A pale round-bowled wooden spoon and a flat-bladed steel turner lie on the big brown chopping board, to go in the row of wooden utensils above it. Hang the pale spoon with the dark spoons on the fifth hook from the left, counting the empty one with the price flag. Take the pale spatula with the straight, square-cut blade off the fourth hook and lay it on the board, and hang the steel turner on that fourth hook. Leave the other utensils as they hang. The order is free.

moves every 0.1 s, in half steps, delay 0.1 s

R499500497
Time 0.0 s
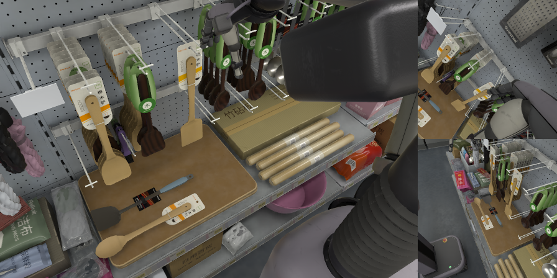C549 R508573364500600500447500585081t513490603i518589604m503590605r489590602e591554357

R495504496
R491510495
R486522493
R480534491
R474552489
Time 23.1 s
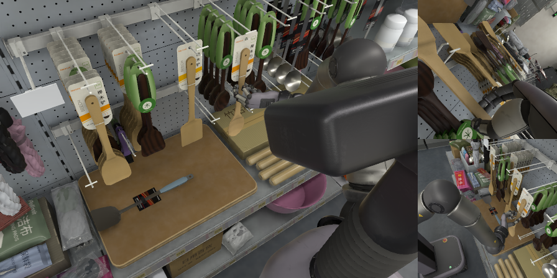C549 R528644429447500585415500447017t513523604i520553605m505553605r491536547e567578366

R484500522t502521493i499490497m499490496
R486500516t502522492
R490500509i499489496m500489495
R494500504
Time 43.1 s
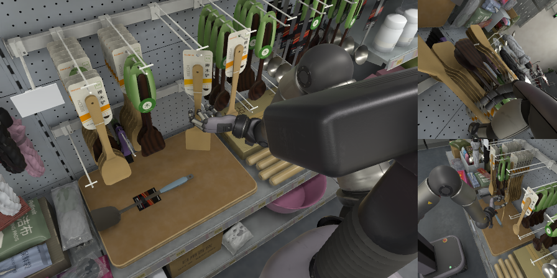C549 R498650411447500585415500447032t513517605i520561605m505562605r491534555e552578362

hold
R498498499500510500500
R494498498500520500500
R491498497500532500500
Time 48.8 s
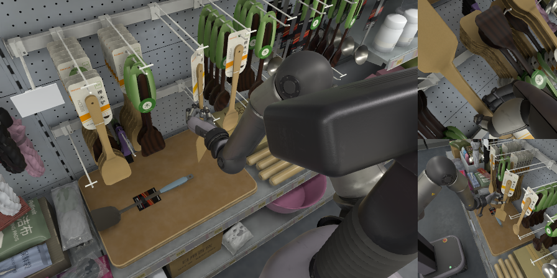C549 R500649411515500599401500515008t513530604i520550605m505550605r492534552e541577355

R510498495500514500500
hold
hold
R501498498
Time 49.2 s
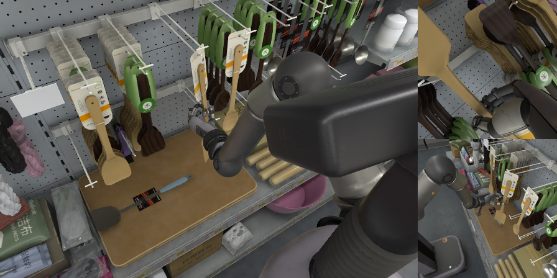C549 R502649411524500597403500524010t513528604i520551606m505551605r492534556e541577354

hold
hold
R496500501
R488500504e500506506
R482500509
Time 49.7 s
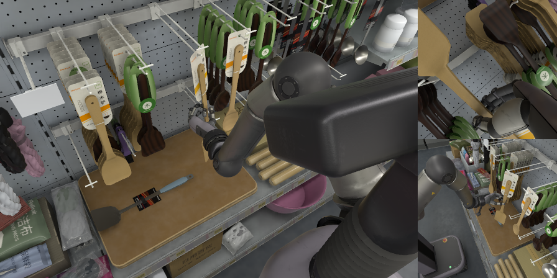C549 R502649411524500597403500524010t513528604i520551606m505551605r492534556e541577354

R480500510
R482500509
R484500505
R488500504
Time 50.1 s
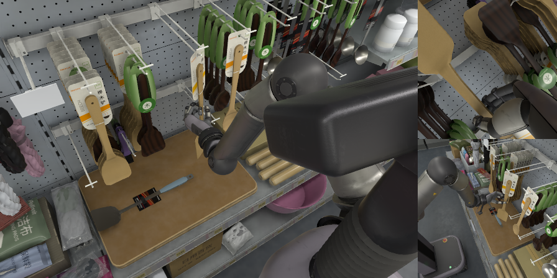C549 R499649413524500597403500524010t513528604i520551606m505551605r492534556e540578355

R490500503
hold
R498498499
hold
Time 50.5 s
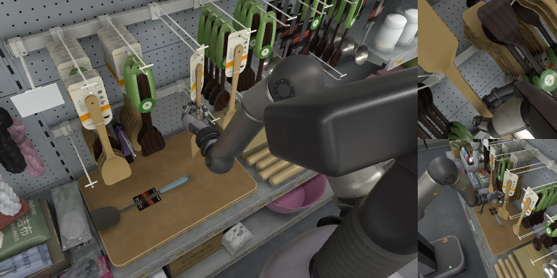C549 R498649413524500597403500524010t513528604i520551606m505551605r492534556e539579355

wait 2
R501498498500496500500t500496500i500504500m500504500
R501498498500492500500t500490500i500510500m500510500
R501498498500484500500m500509500
R503498499500474500500
R503498497500464500500
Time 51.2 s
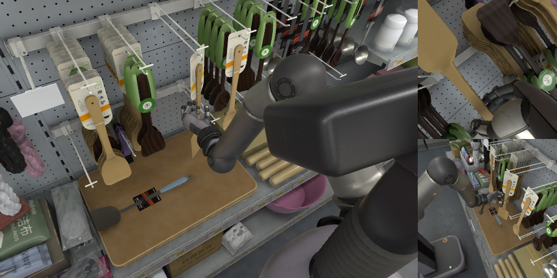C549 R498649413520500598402500520025t513521604i520558606m505559605r492534556e540578355

R505500498500458500500
R505500498500454500500
R505500498500454500500
R504500499500452500500e537498521
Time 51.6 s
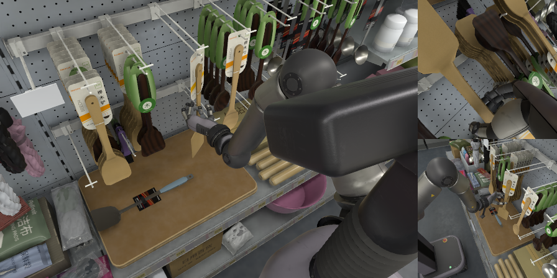C549 R498649413499500600400500499030t513518604i520561606m505561605r492534556e544577357

R505500498500452500500
R506500500500452500500
R507500498500452500500
R504500499500452500500
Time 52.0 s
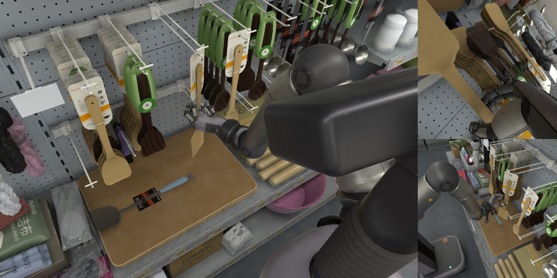C549 R498649413472500596404500472030t513518604i520561606m505561605r492534556e550576360

R504500499500452500500
R504498499501452498500
R504498499501452498500
R504500499501452498500
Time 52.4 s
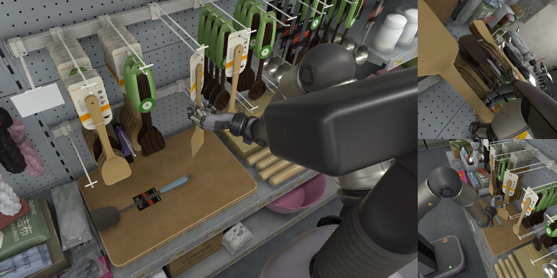C549 R498649413448500585415499448030t513518604i520561606m505561605r492534556e553578363

R504500499500452500500
R506500502500452500500
R506500502500452500500
R504500501500456500500
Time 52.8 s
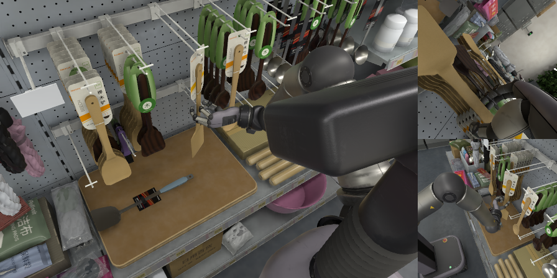C549 R498649413427500568432500427030t513518604i520561606m505561605r492534556e555582366

R504500499500462500500
R503500499500470500500
R501498498500480500500
hold
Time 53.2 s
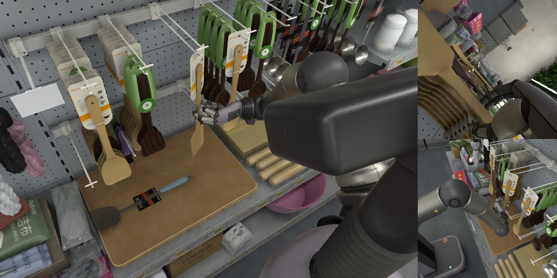C549 R498649413413500550450500413030t513518604i520561606m505561605r492534556e555587369

hold
R499498497502498501500
hold
hold
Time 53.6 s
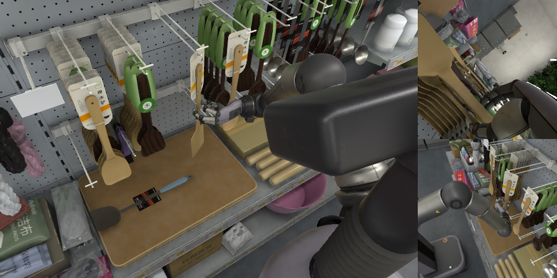C549 R498649413411500546454500411030t513518604i520561606m505561605r492534556e555588370

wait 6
R501498496t500503500i500498500m500498500
Rt501511498i500494499m500494499r500500498
Rt500505499i500497499m500498499r500500499
Rt501513497i500493498m500494498r500500498
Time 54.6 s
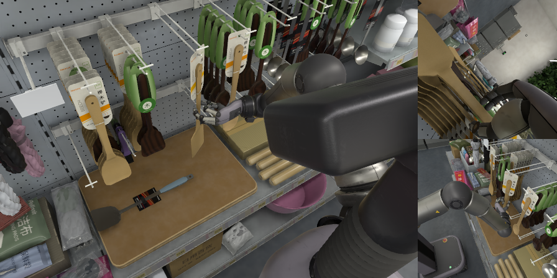C549 R498649413411500545455500411025t513521604i520559605m505559605r492534555e555588370

Rt499496501i500501500m500501500r500500501
Rt499494502i500502501m500501501
Rt499493502m500502501
Rt500497501
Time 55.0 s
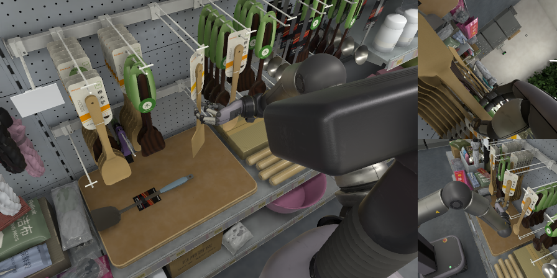C549 R499649413411500545455500411022t513522604i520557605m506557605r492534555e555588370

hold
Rt500501499
R499498496
Rt500507500i500494500m500495500
Rt500505500
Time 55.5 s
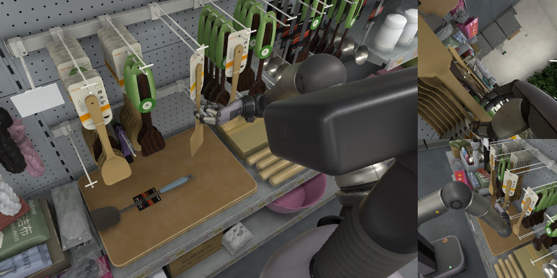C549 R499649413411500545455500411026t512520604i520558606m506558605r492534555e555588370

R499498497t500505500i500494500m500495500
Rt501506498i500496499m500497499
Rt502520493i499491496m499492496r500500498
Rt504530486i498485494m499487493
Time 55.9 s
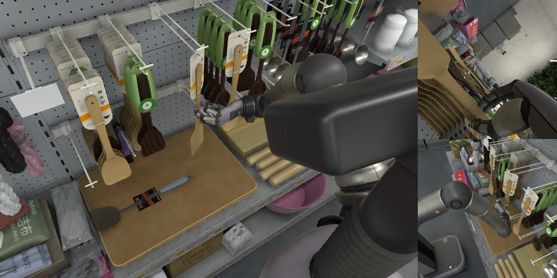C549 R499649413411500545455500411018t512524605i520554606m506554606r492534555e555588370

Rt503526489r500500497
Rt502513494m500493497
Rt499484506i500506502m500507504r500500502
Rt499484506i500505502m500507505
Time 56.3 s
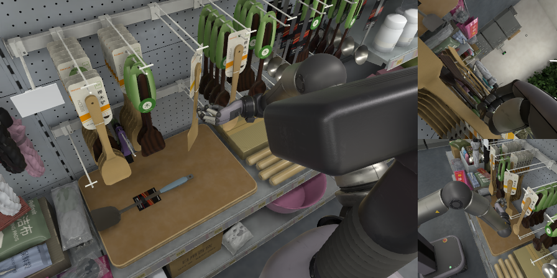C549 R499649413411500545455500411000t514543598i520546603m505545601r492534553e555588370

hold
hold
hold
hold
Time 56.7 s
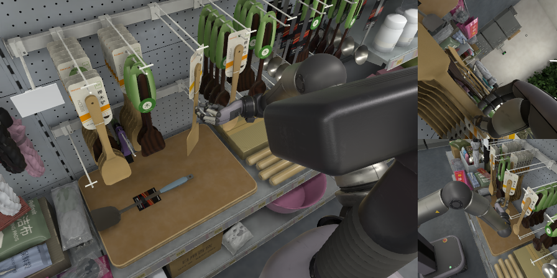C549 R499649413411500545455500411011t513527604i520551605m505551605r492534555e555588370

R501498496
R506498494500498500500
R508498494
R508498494
R506498494
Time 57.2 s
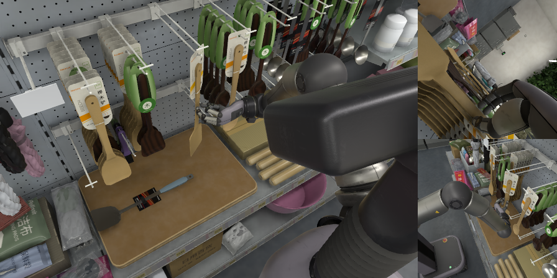C549 R500649412410500545455500410012t513527604i520551605m505552605r492534555e556588370

R505498493
R504498495
hold
hold
